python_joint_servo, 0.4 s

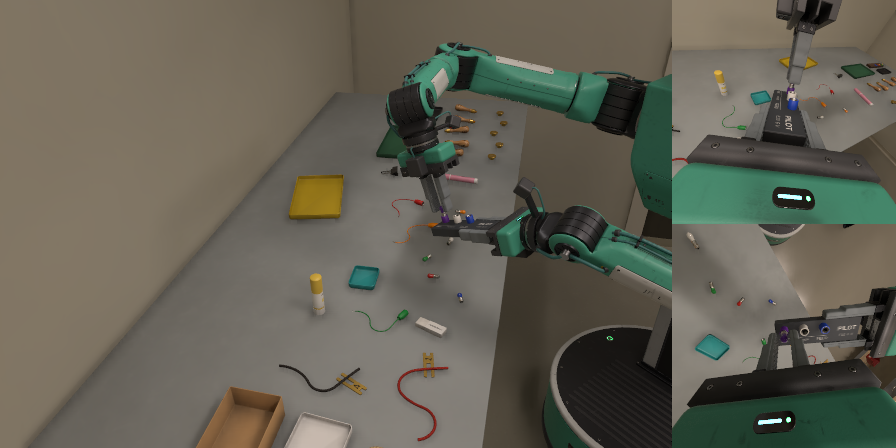R joints 110 49 -99 86 123 -86 24, 630 -256 222, -6 39 -92, -21 90 39, 19. L joints 78 18 -72 91 97 -38 160, 627 -165 211, 13 -92 -37, -99 -14 0, 43. Torso joints 537. Camera 1309 458 832, -43 -71 -55, -83 55 -7
right.servo_j([1.914, 0.858, -1.725, 1.505, 2.138, -1.494, 0.425])
right.gripper.move(0.019)
left.servo_j([1.363, 0.317, -1.254, 1.582, 1.701, -0.663, 2.796])
left.gripper.move(0.043)
torso.move(0.537)

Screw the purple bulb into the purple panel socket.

right.servo_j([1.844, 0.863, -1.619, 1.504, 2.089, -1.535, -0.481])
left.gripper.move(0.033)
